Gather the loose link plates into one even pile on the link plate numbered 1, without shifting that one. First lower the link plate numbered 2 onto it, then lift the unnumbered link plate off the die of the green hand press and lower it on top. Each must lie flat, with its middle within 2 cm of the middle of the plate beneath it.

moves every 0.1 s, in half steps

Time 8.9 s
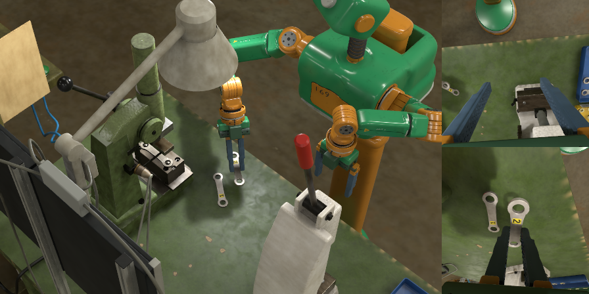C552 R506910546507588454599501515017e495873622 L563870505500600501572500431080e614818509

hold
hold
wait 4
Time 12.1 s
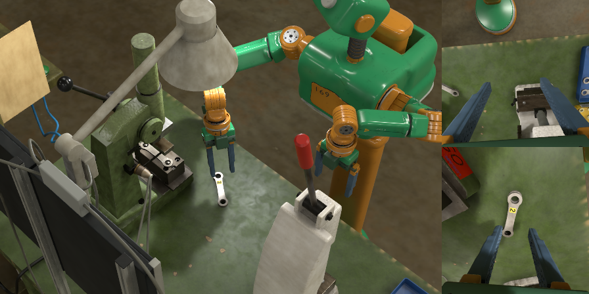C552 R497908543507597476596500528042e494868605 L563870505500600501572500431080e614818509

R508484531532480512500e499458461
R505486527532480512500e501452462
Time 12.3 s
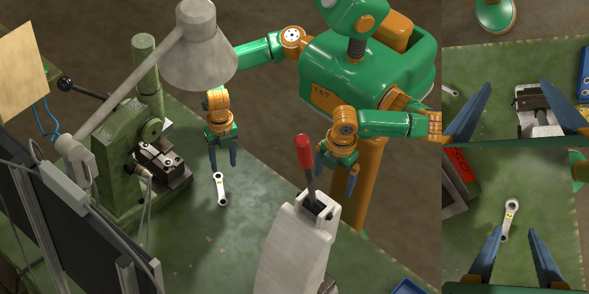C552 R497906546504599488594500535042e494864601 L563870505500600501572500431080e614818509

R503488527532482512500e504454465
R500486523531482513500e507454462
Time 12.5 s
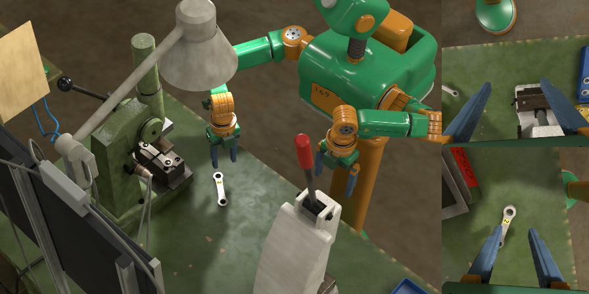C552 R498905548500600500591500541042e494859597 L563870505500600501572500431080e614818509

R497486520531482515500e514456460
R492486516528482516500e516458461
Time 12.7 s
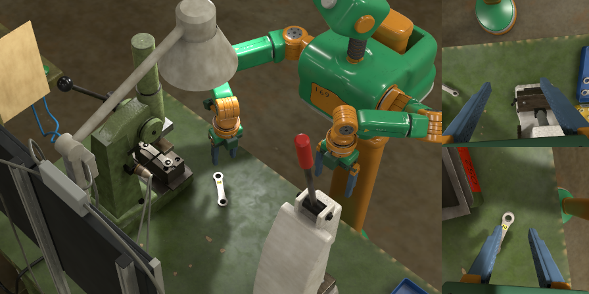C552 R497903550494599512588500548042e495854593 L563870505500600501572500431080e614818509

R491486514528480516500e520458463
R488484510528480516500e524460462
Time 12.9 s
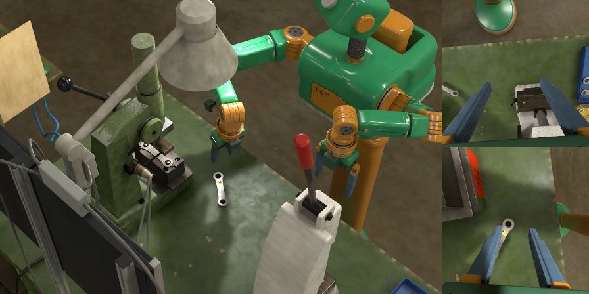C552 R496902552487597521584500554042e497850589 L563871505500600501572500431080e614818509

R487482508527482518500e528466457
R483484507527482520500e531468460
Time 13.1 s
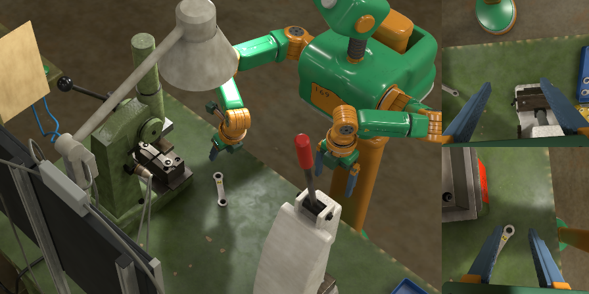C552 R494900552479593530580499560042e500846585 L563870505500600501572500431080e614818509

R482484504524482521500e533472461
R478482503523482523500e536472464
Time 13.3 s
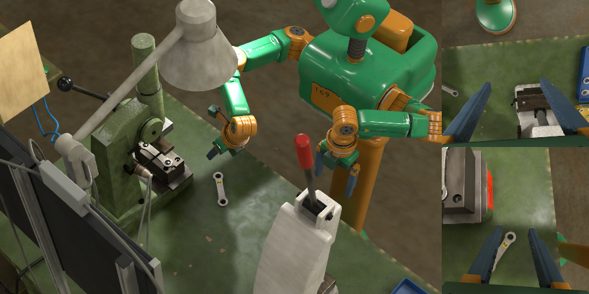C552 R492898552469588537576499565042e503842581 L563870505500600501572500431080e614818509

R478482501523480523500e539476463
R477482498523480523500e540484466
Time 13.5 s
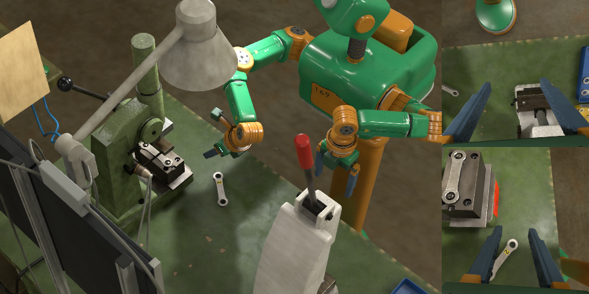C552 R490896552459581542571500570042e507839577 L563870505500600501572500431080e614818509

R475482498522482523500e535494468
R474480495521482525500e531502473
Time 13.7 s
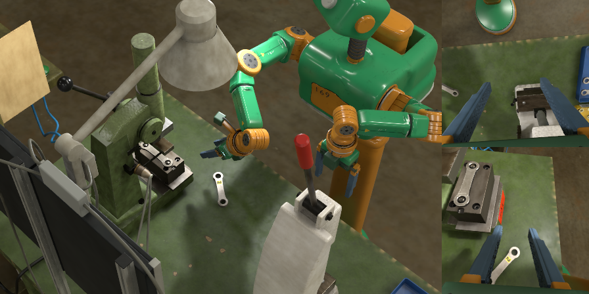C552 R487894552449573546566499575042e511838574 L564870505500600501572500431080e614818509

R474480495520480526500
R473482492520480528500
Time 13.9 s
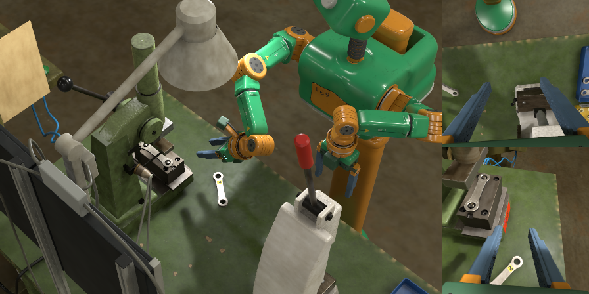C552 R484892551439564547561499579042e514839571 L563870505500600501572500431080e614818509

R473482492518482526500
R479484493514486520500
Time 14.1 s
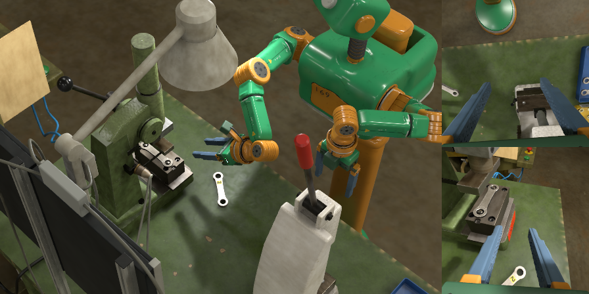C552 R481890550430554547556499583042e516840569 L564870505500600501572500431080e614818509

R487490495507488515500
R494496500504494508500
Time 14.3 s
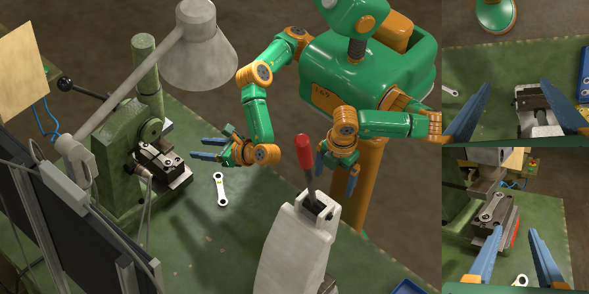C552 R480889549425548546552499585042e517841568 L564870505500600501572500431080e614818509

R499498504501498503500
hold
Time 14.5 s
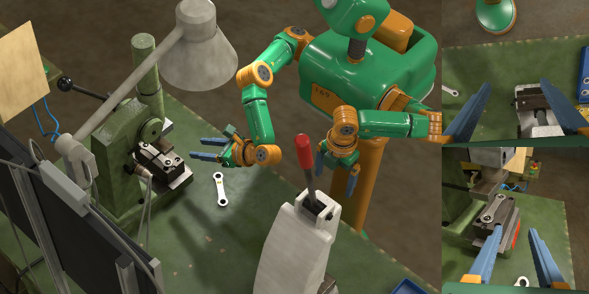C552 R479889548424547546551499586042e518841568 L564870505500600501572500431080e614818509

hold
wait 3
R498500506
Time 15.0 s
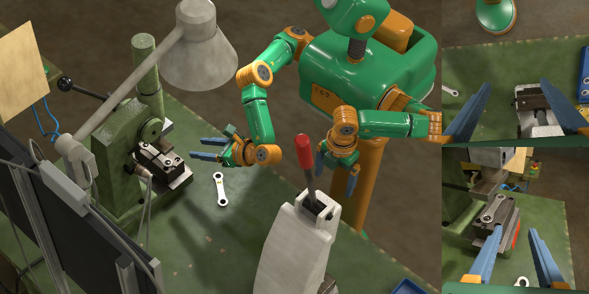C552 R479889549424547546551499586042e518841568 L564870505500600501572500431080e614818509

hold
R501500504
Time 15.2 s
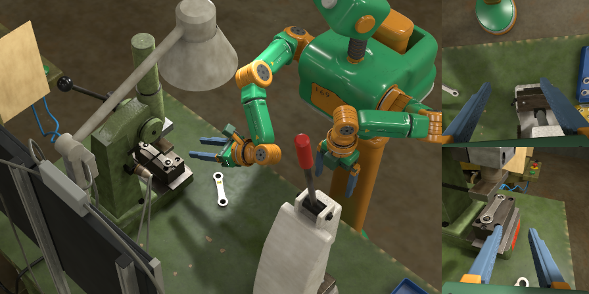C552 R479889549424547546551499586042e517841568 L564870505500600501572500431080e614818509

hold
hold
R481504495500500500497
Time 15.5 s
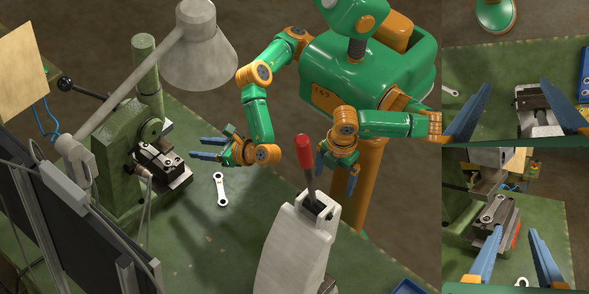C552 R479889549424547546551499586042e517841568 L564870505500600501572500431080e614818509

R459506485498500499495
R440508478
